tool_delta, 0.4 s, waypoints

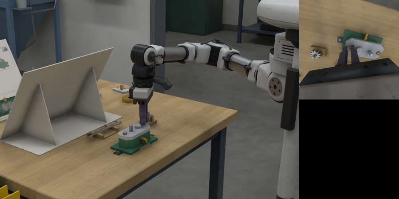R -19 611 1551, 0 100 0, -18 0 -98, 12. Base. Camera 683, 0 33 94, 100 0 0

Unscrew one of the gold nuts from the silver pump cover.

R500500499501500443488 B500500500
